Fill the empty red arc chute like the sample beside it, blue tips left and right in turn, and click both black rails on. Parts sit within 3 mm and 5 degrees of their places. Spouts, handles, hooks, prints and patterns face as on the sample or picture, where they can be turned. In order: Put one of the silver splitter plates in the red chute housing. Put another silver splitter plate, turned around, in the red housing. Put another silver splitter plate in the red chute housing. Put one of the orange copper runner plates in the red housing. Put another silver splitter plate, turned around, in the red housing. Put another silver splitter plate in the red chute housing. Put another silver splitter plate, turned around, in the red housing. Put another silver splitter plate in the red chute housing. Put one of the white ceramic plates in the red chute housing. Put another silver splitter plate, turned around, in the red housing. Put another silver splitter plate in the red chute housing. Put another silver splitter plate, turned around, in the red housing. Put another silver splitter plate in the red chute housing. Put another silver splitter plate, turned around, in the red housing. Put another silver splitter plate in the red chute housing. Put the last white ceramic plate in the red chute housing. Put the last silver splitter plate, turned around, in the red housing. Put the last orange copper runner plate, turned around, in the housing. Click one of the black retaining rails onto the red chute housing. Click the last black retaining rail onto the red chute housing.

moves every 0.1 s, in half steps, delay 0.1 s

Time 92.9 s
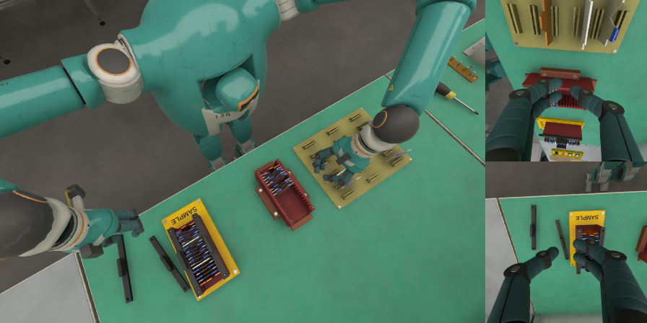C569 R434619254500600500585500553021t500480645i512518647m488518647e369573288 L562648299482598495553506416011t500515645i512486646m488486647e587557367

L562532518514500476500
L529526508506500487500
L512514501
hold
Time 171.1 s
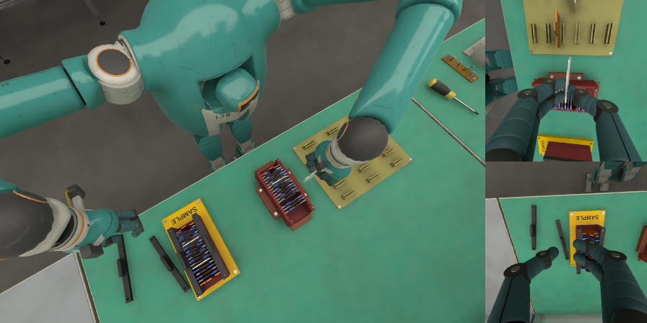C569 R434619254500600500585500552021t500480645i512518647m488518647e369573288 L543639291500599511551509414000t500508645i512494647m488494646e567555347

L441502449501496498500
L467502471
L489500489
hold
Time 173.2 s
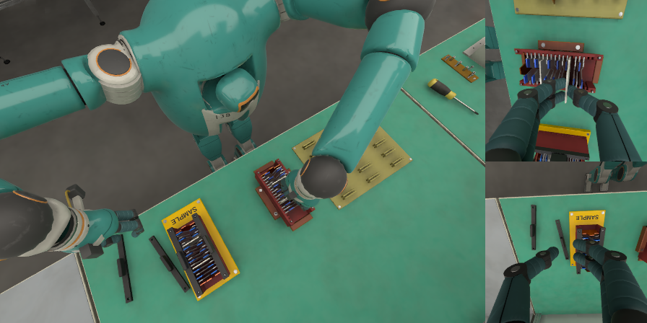C569 R434619254500600500585500553021t500480645i512518647m488518647e369573288 L532647281498600509554509416000t500508645i512494647m488494646e562562339

L500510500499500502500
L500510500498500503500
L502512501498500503500
L503514502498500503500
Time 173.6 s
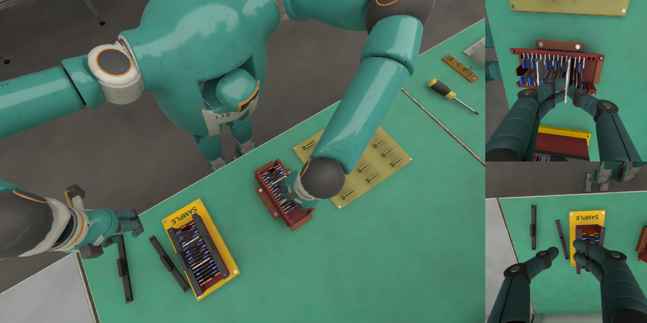C569 R434619254500600500585500553021t500480645i512518647m488518647e369573288 L532650281497600508554509416000t500508645i512494647m488494646e563563339

L503516502498500503500
L502518501498500503500
L502518501
L500516500
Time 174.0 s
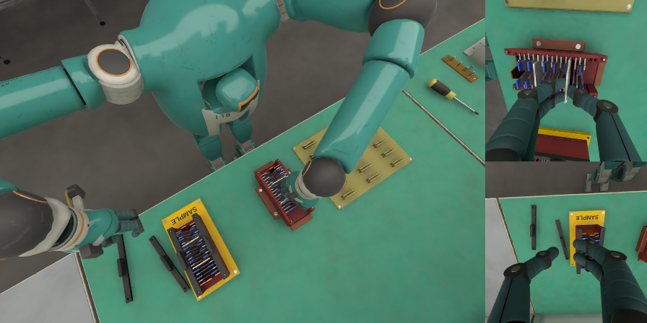C569 R434619254500600500585500553021t500480645i512518647m488518647e369573288 L533653281495600507553508416000t500508645i512494647m488494646e565565340

L500512500
L500506500
L500502500
hold
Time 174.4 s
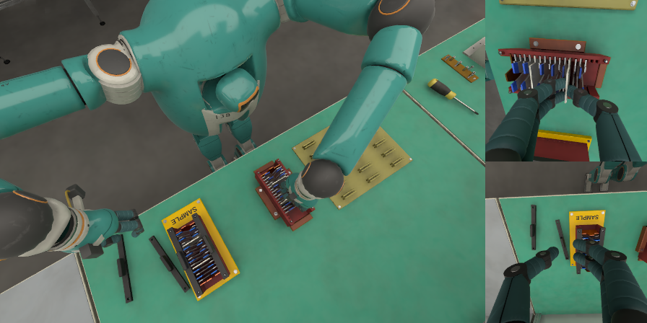C569 R434619254500600500585500553021t500480645i512518647m488518647e369573288 L533656281495600507553508416000t500508645i512494647m488494646e565566339

hold
L500498500t500482491i500516493m500515493
Lt500494497i500506498m500505498
L500496500t500501500i500499500m500499500
L500496500t500502500i500498500m500498500
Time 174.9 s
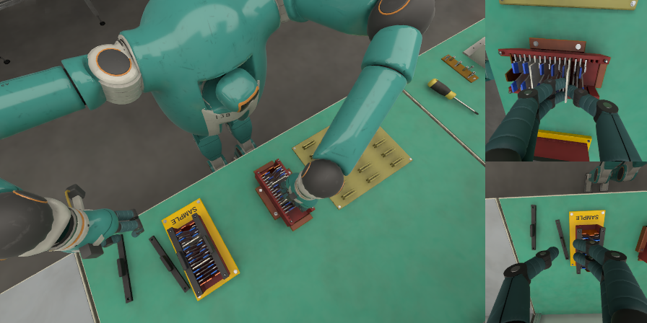C569 R434619254500600500585500553021t500480645i512518647m488518647e369573288 L533655281495600507553508416000t500509645i512494647m488493647e565566339

L500494500t500503500i500497500m500497500
L500492500t500503499i500496499m500496499
L500482500t500505500i500493500m500494500
L500472500t500503500i500495500m500495500
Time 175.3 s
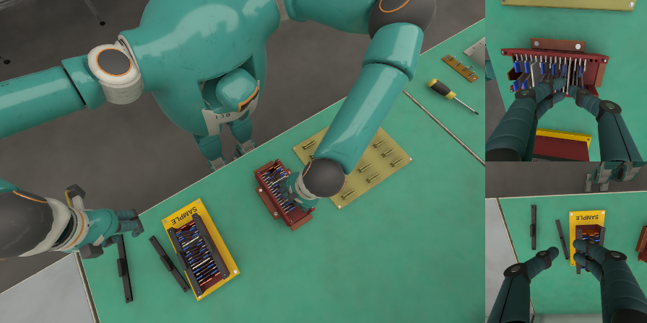C569 R434619254500600500585500553021t500480645i512518647m488518647e369573288 L533653281494600507553509416006t500513645i512490647m488489646e565565340

L502466501e495478509
L506466505499500502500t500501500
L526476518493496505500
L552494538487492513500
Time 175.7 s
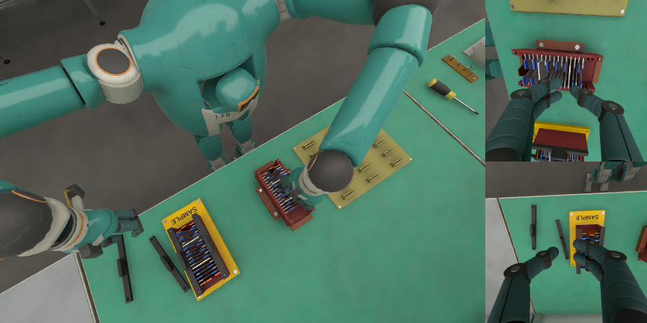C569 R434619254500600500585500553021t500480645i512518647m488518647e369573288 L535646283493600504554507416011t500515645i512486647m488486647e568560344

L582500557478486521500
L604500574473484527500
L611500582472484529500
L613500583472482529500e594532668
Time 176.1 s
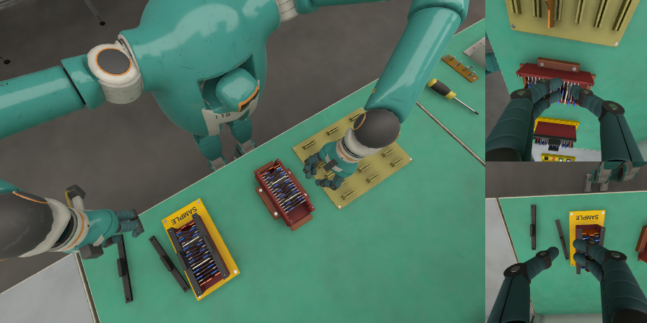C569 R434619255500600500585500553021t500480645i512518647m488518647e369573289 L555646298476596484562503422012t500515645i512486647m488486647e592561372

L612500581472482532500e572544671
L612502578474484533500e548554662
L604514572477486530500
L590528560480488525500
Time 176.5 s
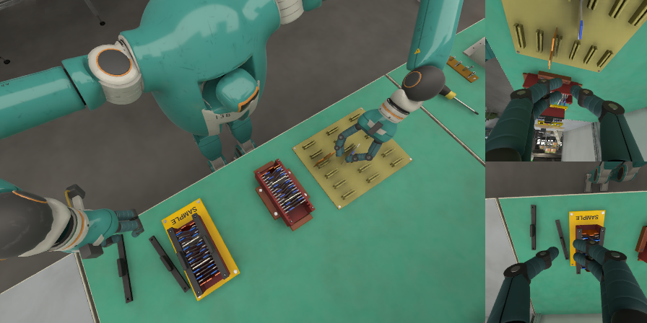C569 R434619255500600499585500552021t500480645i512518647m488518647e368573289 L579648315458582462571503430012t500515645i512486647m488486647e603572406

L554534538488494516500
L528526517494498508500
L509514505
hold
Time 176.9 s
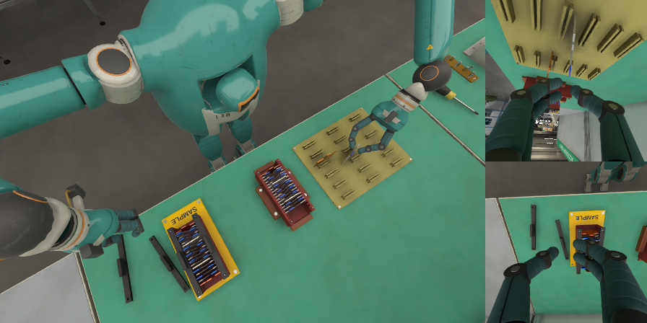C569 R434619254500600500585500553021t500480645i512518647m488518647e369573288 L586653320453576456573505431012t500515645i512486647m488486647e604577413

hold
hold
hold
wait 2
L501512498
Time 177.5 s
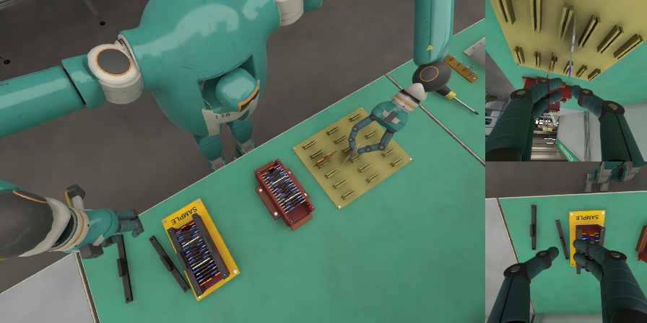C569 R434619254500600500585500552021t500480645i512518647m488518647e369573288 L586653320453577456573505431012t500515645i512486647m488486647e604577413

L504524498
L504534498
L501538498
L500532500
